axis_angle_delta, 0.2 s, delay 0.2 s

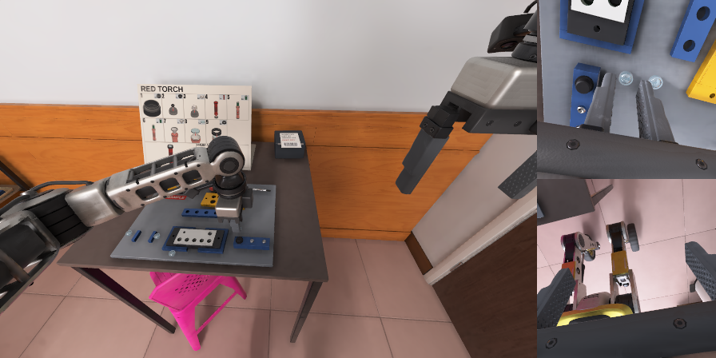R 301 -205 314, 0 0 -100, 0 -100 0, 110. L 422 106 47, 0 0 -100, 100 1 0, 22. Base. Camera 124 5 462, 75 5 -66, 6 -100 0

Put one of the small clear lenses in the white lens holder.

left position: 0.0 0.0 -0.6; rotation: -0.56 -0.83 -0.02 0.2
base: 0.0 0.0 0.0
